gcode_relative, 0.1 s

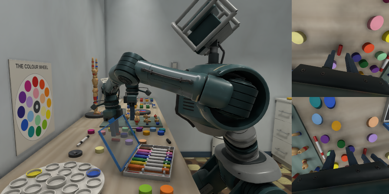R 349 -258 95, 0 0 -100, 0 100 0, 34. L 425 -153 46, -10 -6 -99, -23 -97 8, 32. Base. Camera 289 728 331, -1 -99 -13, -100 1 1

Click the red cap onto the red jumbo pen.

T2 G91 G1 X-0.7 Y0.3 Z-8.2 A0.7 B-1.2 C0.1 S32.5
